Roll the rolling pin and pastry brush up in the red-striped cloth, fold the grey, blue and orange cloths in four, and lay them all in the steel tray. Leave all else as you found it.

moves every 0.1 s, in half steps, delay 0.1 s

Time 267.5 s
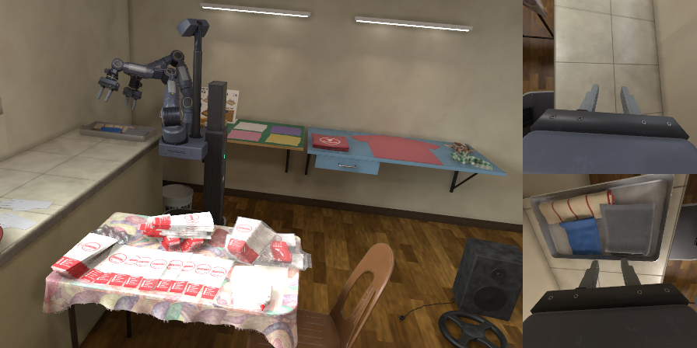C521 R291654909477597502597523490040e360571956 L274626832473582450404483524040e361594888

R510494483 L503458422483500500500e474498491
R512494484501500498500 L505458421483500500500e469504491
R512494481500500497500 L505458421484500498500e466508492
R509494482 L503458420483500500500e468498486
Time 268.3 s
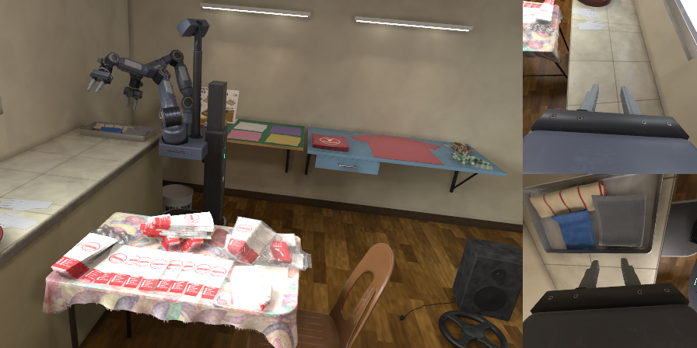C521 R295652902480598502597520490040e358571954 L275608797474568432404491527040e350592881

R508496486500500497500 L505462416483500500500e457506480
R506496485 L505462414483500500500e461498475
R508498483 L503462412483500500500e469488469
R508498483 L506464412484500501500e472484464
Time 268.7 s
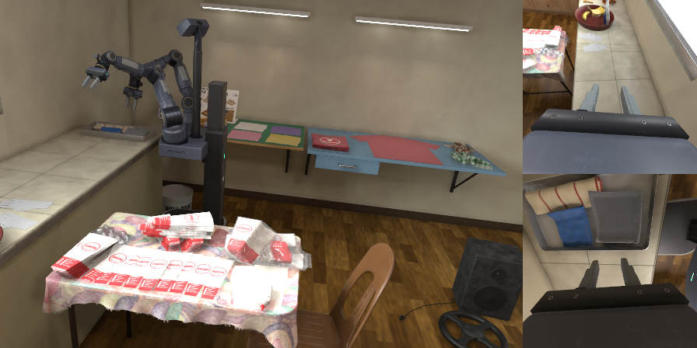C521 R296652899481598502598519490040e357571953 L276600779475559423404495528040e342591876

R506498485500500497500 L507464410484500501500
R504498485 L506466409483502500500e462494461
R502498487 L503470417483502500500e458502463
R503498492 L503480450490500500500e472504477
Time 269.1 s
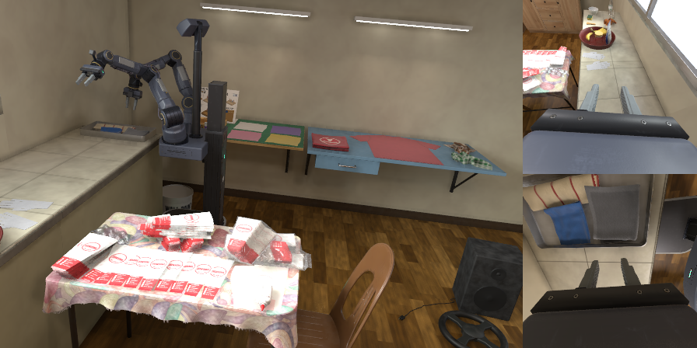C521 R297652895483598502598518490040e355571952 L277593760475550417404500529040e334589867

L505492484
hold
hold
hold
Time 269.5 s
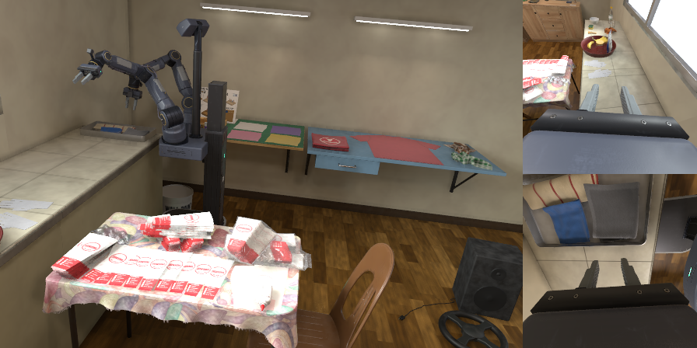C521 R297652895483598502598518490040e356571952 L277591755475547416404500529040e333589866

hold
L502500501
L503500502
hold
hold
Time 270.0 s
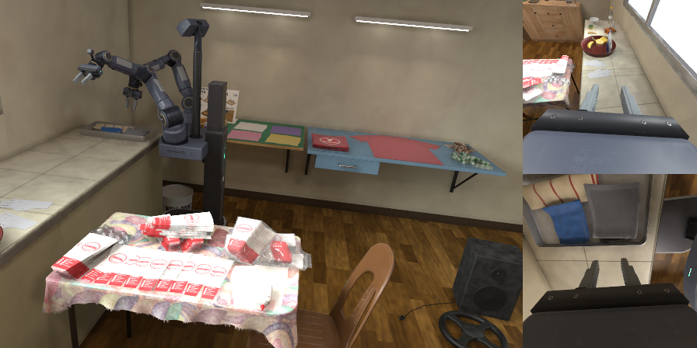C521 R297652895483598502598518490040e355571952 L277591756475547416404500529040e333589866

hold
B499500500
B496501501
B491501502
B486502502
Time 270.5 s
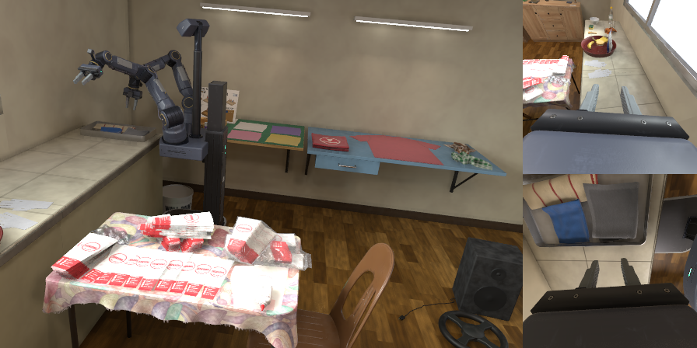C521 R299652894483598502598517490040e357571951 L280591755475547416404500529040e335589866

R504498498500500500500 B482502503
B478503504
B474503505
B469504506
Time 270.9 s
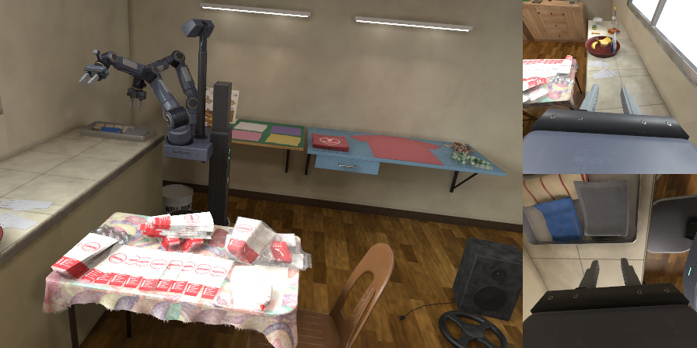C521 R307652891483599501598517491040e365571948 L289591752476547415404500528040e344589863

B464504507
B461505507
B456506508
B453506508
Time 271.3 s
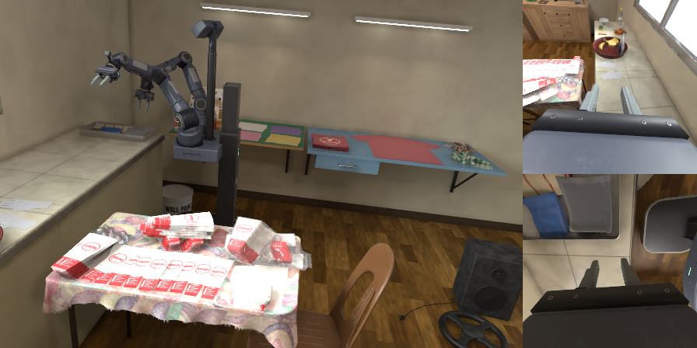C521 R324652885483599501598517493040e380571943 L309591745478547415403500526040e361589858

B451506509
B446506510
B444507510
B440507511
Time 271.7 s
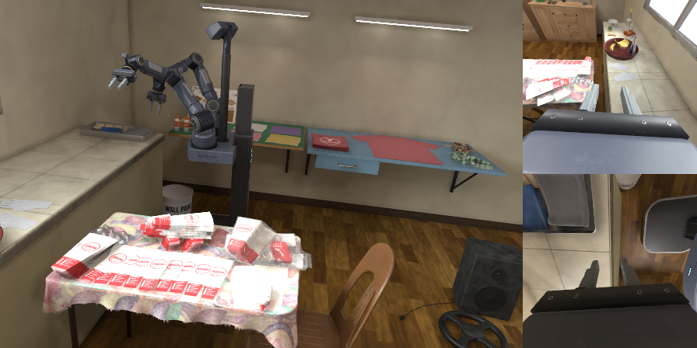C521 R346652877483599500598517496040e400571938 L335591737480547414403500523040e384589851

B437508512
B436508512
B433508512
B430508513
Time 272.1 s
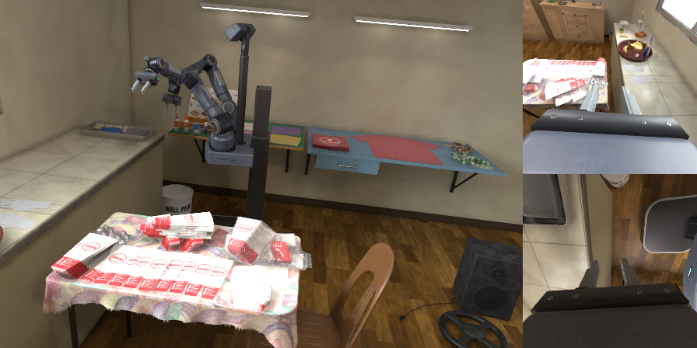C521 R373652869483599500599517500040e425571931 L367591729483547414402500519040e412589844

B428509513
B429509513
B427509513
B428508513
